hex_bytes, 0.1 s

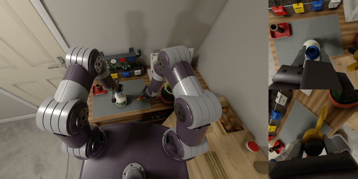R 94 742 401, -9 93 35, 83 27 -49, 62. L -121 712 434, 8 90 43, 99 0 -17, 46. Base. Camera 953, 0 86 52, 100 0 0

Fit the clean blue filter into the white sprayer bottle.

80080080080080080074D7BC800887800800800908800800800
